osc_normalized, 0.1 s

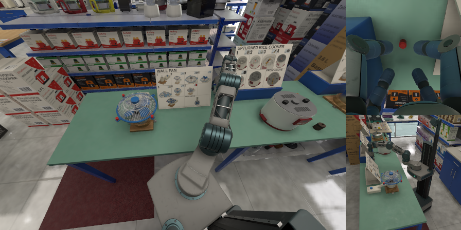R 503 -556 931, 6 -8 -100, 94 35 3, 51, tips 0 -35 158, 35 0 157, 0 35 158, -35 0 157. Base. Head -28 51. Camera 7 127 1551, 56 -30 -78, -47 -88 0

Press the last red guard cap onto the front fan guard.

[0.000, 0.000, -0.003, 0.000, 0.000, 0.000, 0.36, 0.000, 0.000, 0.000, 0.000, 0.000, 0.000, 0.000, 0.000, 0.000, 0.000, 0.000, 0.000, 0.000, 0.000, 0.000, 0.000, 0.000]
